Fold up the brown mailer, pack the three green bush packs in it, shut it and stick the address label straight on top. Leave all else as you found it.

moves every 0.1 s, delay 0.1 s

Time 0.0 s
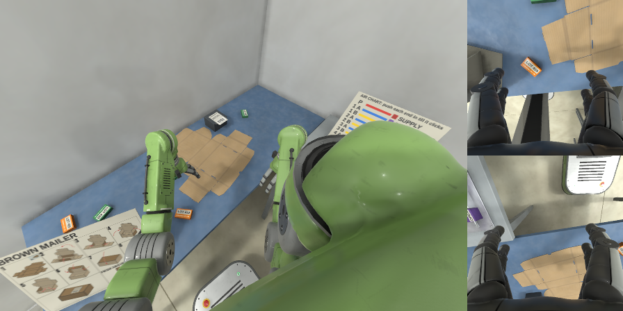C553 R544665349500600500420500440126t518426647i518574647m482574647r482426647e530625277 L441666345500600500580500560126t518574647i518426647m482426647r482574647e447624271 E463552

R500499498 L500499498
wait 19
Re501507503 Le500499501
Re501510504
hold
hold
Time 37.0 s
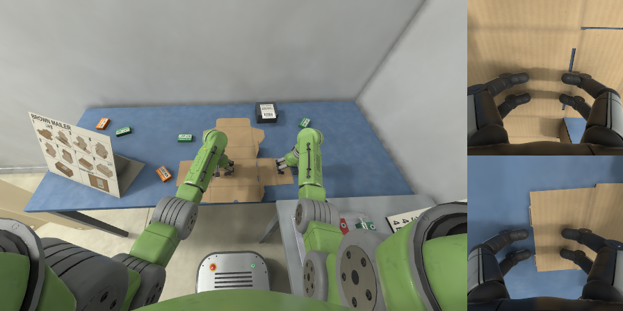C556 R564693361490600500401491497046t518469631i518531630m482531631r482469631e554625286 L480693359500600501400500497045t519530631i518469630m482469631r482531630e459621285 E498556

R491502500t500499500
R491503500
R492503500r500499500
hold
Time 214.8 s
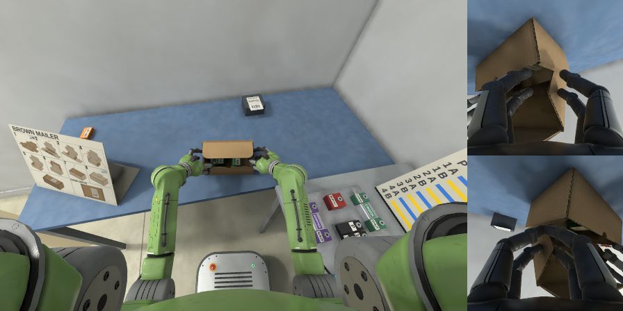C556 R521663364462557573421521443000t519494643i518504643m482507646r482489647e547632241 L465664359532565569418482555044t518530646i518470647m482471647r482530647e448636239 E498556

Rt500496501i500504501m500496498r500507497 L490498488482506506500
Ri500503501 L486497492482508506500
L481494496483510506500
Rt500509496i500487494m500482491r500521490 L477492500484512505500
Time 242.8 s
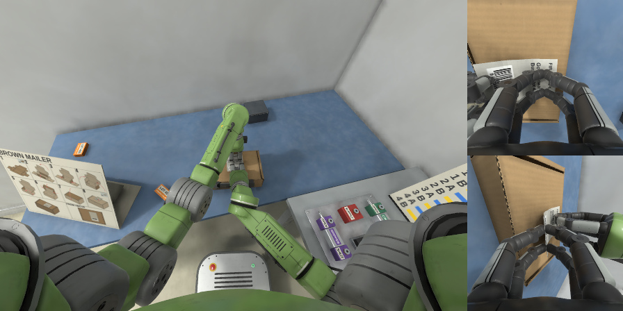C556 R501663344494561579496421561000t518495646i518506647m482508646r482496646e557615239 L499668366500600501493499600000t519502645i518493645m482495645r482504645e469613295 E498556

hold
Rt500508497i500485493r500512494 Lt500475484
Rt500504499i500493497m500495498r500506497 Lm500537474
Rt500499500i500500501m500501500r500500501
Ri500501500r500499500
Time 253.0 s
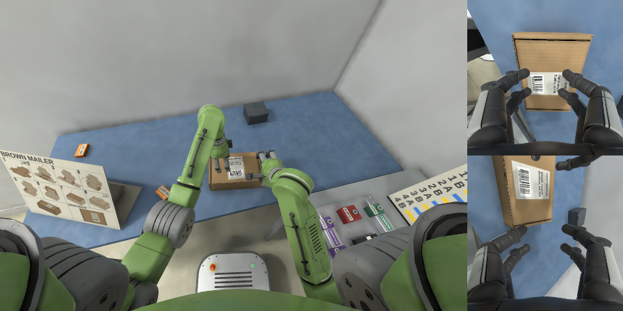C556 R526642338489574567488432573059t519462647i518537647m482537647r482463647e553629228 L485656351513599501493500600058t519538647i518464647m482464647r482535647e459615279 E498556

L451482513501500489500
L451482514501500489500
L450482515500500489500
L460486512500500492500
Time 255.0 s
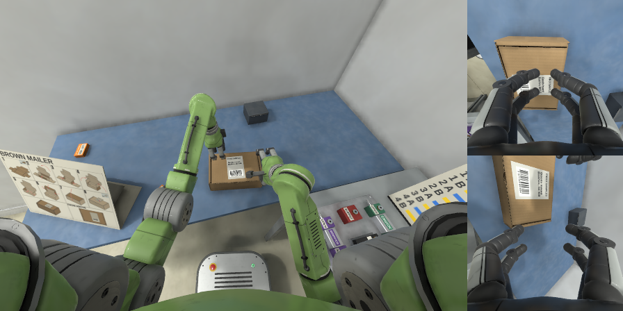C556 R526641339490574566488433573066t519459647i518541647m482540647r482459646e552629231 L484654360513599501493500600015t519515647i518484647m482483647r482518647e457612287 E498556

L529508499500500507500t500499500i500501500m500501500r500498500
L528510499500500506500t500502501
L526512499500500506500
L519518499500500504500
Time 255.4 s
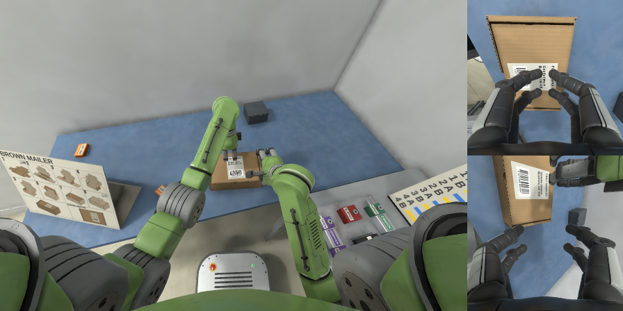C556 R526641339490574566488433573066t519459647i518541647m482540647r482459646e552629231 L495658361503600500493500600011t519514647i518487647m482487646r482514646e464612290 E498556

L511522499500500502500i500499500
L504519499
L500514499501500500500
L499511499
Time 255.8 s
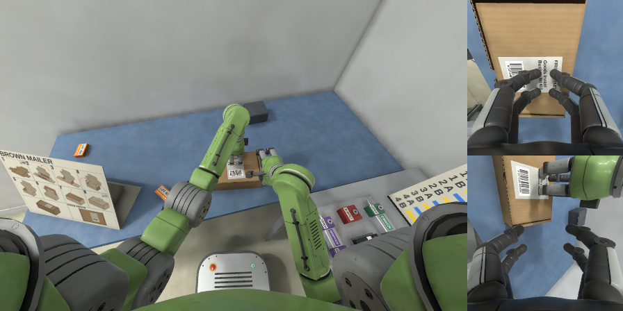C556 R526641339489574566488433573066t519459647i518541647m482540647r482459646e552629231 L499666361500600499493501600013t519515647i518486647m482486647r482515647e468613291 E498556

L499510499
L500509499
L500509499
hold
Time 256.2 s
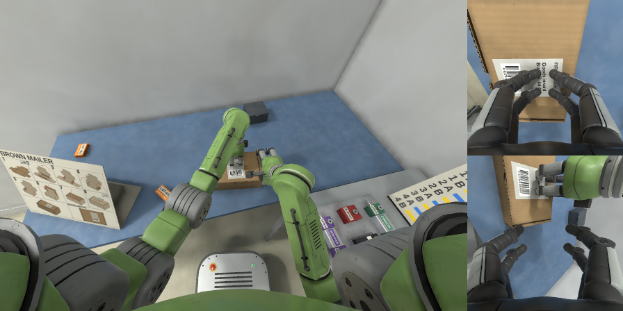C556 R526641339489574566488433573066t519459647i518541647m482540647r482459646e552629231 L500669361500600501493499600012t519513646i518486647m482485647r482514646e468615291 E498556

L499507498
L499500498t499502501
L500493498i500499500
L500487498r500501501
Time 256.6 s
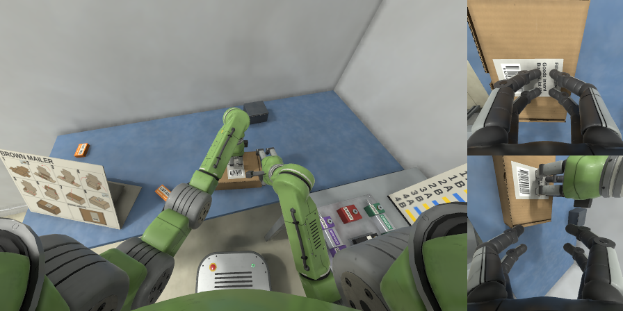C556 R526641339489574566488433573066t519459647i518541647m482540647r482459646e552629231 L499669361500600501493499600013t518514647i518486647m482485647r482514646e468615291 E498556

L500485495
L500489483
L501493472t501499500r500499500
L501499466
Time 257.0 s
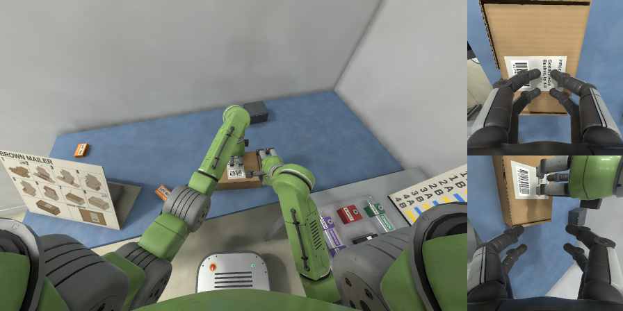C556 R526641339489574566488433573066t519459647i518541647m482540647r482459646e552629231 L500664356500600501493499600014t518515647i518485647m482485647r482515647e468614288 E498556

L501504467e494511475
L501509478e496510484
Re500497499 L500511492e499508495
L500511499
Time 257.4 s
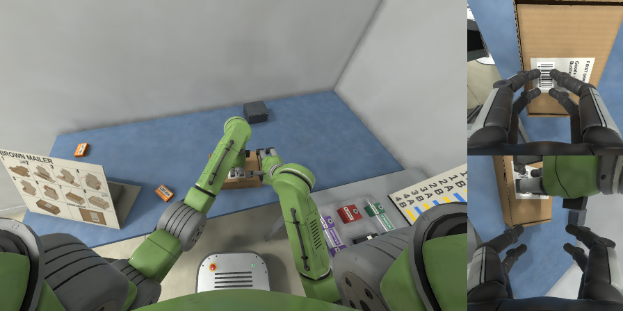C556 R526640339489574566488433573066t519459647i518541647m482540647r482459646e552629232 L500666346500600501493499600013t519514647i518485647m482485647r482514647e465618279 E498556

L500511500
L500511499
L499509499
L499510497t499502500r500502500
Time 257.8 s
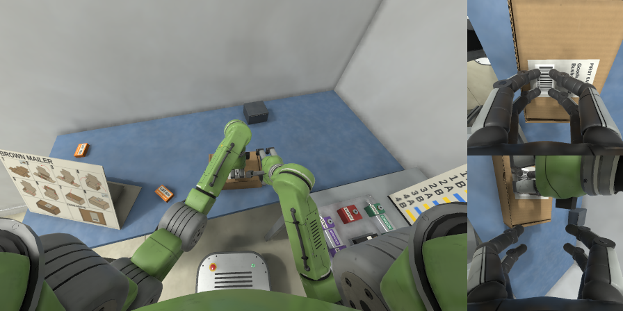C556 R526641339489574566488433573066t519459647i518541647m482540647r482459646e552628231 L501669347500600501493499600012t519513646i518485647m482485647r482513646e465620279 E498556

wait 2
Lt499502501i500500501r500502501
hold
Lt500499500i500503499m500503499r500498500
L499508498t500498499i500505498m500506498r500496498
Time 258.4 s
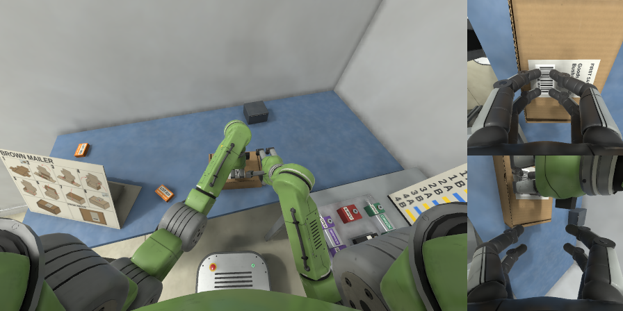C556 R526641339489574566488433573066t519459647i518541647m482540647r482459646e552628231 L501670347500600501493499600012t518514646i518486646m482486646r482514646e465620280 E498556

L499503498t500503500i500499499m500499499r500501499
L498495498t500514501i500486501m500487501r500513501
L494477500499500499500t500520502i500478502m500477502r500521502
L486461503500500497500t500518501i500480501m500480501r500519501
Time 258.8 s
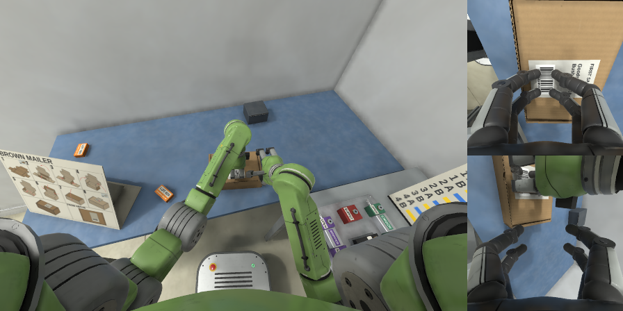C556 R526641339489574566488433573066t519459647i518541647m482540647r482459646e552628230 L500668346500600500493500600023t518521646i518482646m482482646r482518646e465620278 E498556

L471463507500500493500
L457474511500500490500r500506500
L450481514500500489500t500501500
L449483515500500489500
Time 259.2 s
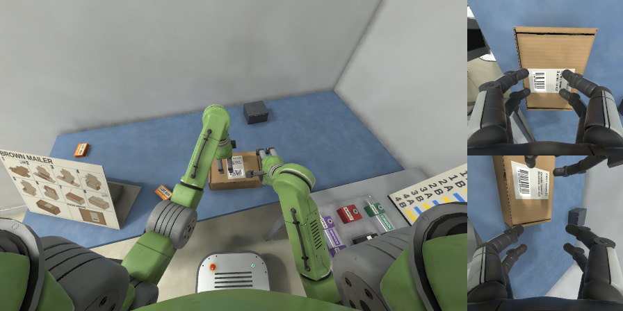C556 R526641339489574566488433573066t519459647i518541647m482540647r482459646e552628231 L485654351513599501493500600053t518535647i518466646m482466646r482534646e457614280 E498556

L449484515501500489500
L450484514501500489500
L450484513501500489500
L453485512501500490500
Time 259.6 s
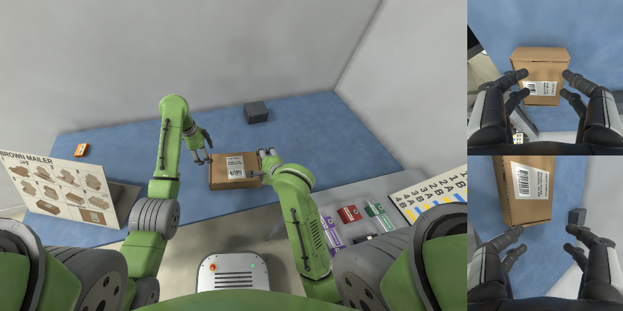C556 R526641339489574566488433573066t519459647i518541647m482540647r482459646e552628231 L467648357527596502493500600053t518535647i518465646m482466646r482535646e450612281 E498556

L470490508501499494500
L489495503
L500499499500500500500
hold
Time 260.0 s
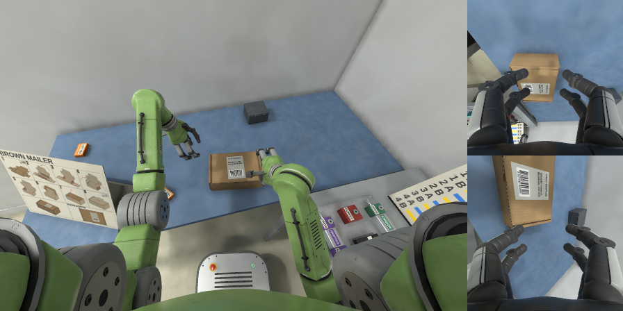C556 R526641339490574566488433573066t519459647i518541647m482540647r482459646e553628230 L457645360535594503493500600053t518535647i518465646m482466646r482535646e444609285 E498556

hold
hold
hold
hold
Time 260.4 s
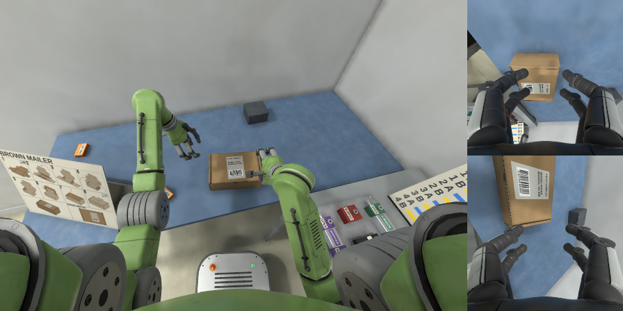C556 R526641339489574566488433573066t519459647i518541647m482540647r482459646e552628231 L457645360534594503493500600053t518535647i518465646m482466646r482535646e444609285 E498556

hold
hold
hold
hold
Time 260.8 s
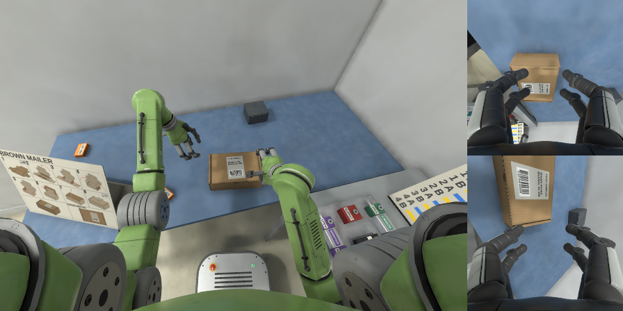C556 R526641339490574566488433573066t519459647i518541647m482540647r482459646e552628231 L457645360534594503493500600053t518535647i518465646m482466646r482535646e444609285 E498556

hold
hold
hold
hold
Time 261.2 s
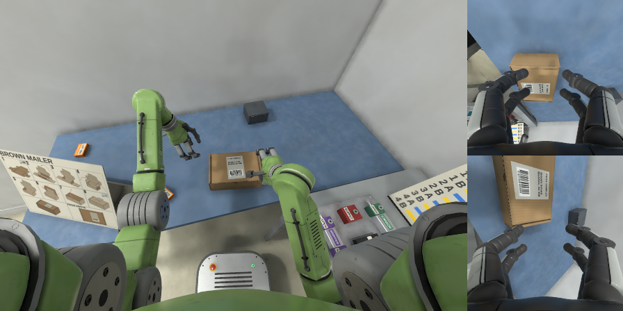C556 R526641339490574566488433573066t519459647i518541647m482540647r482459646e552628231 L457645360534594503493500600053t518535647i518465646m482466646r482535646e444609285 E498556

done
